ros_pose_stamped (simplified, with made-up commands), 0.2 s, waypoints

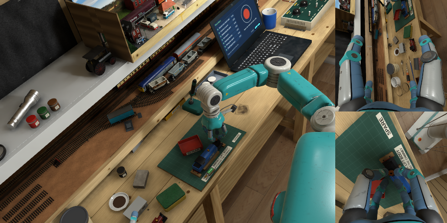R 437 -301 90, 0 0 -100, 6 100 0, 20, tips 0 -16 123, 17 0 123, 0 17 123, -16 0 123. L 446 269 347, 39 -76 -52, -91 -24 -34, 126, tips 0 73 123, 73 0 123, 0 -73 123, -73 0 123. Base. Camera 84 495 1090, 41 -60 -68, -90 -38 -20
right_pose: {position: {x: 0.4369, y: -0.3014, z: 0.0901}, orientation: {x: -0.029, y: -1.000, z: -0.001, w: 0.000}}
right_gripper: {position: 0.0199}
right_thumb: {thumb_x: 0.0000, thumb_y: -0.0165, thumb_z: 0.1233}
right_index: {index_x: 0.0166, index_y: 0.0000, index_z: 0.1230}
right_middle: {middle_x: 0.0000, middle_y: 0.0169, middle_z: 0.1233}
right_ring: {ring_x: -0.0163, ring_y: 0.0000, ring_z: 0.1229}
left_pose: {position: {x: 0.4463, y: 0.2687, z: 0.3474}, orientation: {x: 0.636, y: -0.596, z: 0.462, w: 0.164}}
left_gripper: {position: 0.1261}
left_thumb: {thumb_x: 0.0000, thumb_y: 0.0727, thumb_z: 0.1231}
left_index: {index_x: 0.0728, index_y: 0.0000, index_z: 0.1231}
left_middle: {middle_x: 0.0000, middle_y: -0.0728, middle_z: 0.1231}
left_ring: {ring_x: -0.0728, ring_y: 0.0000, ring_z: 0.1231}
base: {forward: 0.0000, left: 0.0000, turn_left: 0.000}

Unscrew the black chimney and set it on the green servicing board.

right_pose: {position: {x: 0.4373, y: -0.3002, z: 0.0729}, orientation: {x: -0.026, y: -1.000, z: 0.000, w: 0.000}}
right_gripper: {position: 0.0198}
right_thumb: {thumb_x: 0.0000, thumb_y: -0.0167, thumb_z: 0.1236}
right_index: {index_x: 0.0167, index_y: 0.0000, index_z: 0.1230}
right_middle: {middle_x: 0.0000, middle_y: 0.0172, middle_z: 0.1234}
right_ring: {ring_x: -0.0164, ring_y: 0.0000, ring_z: 0.1236}
left_pose: {position: {x: 0.4456, y: 0.2687, z: 0.3474}, orientation: {x: 0.636, y: -0.596, z: 0.463, w: 0.163}}
base: {forward: -0.0004, left: 0.0000, turn_left: 0.000}
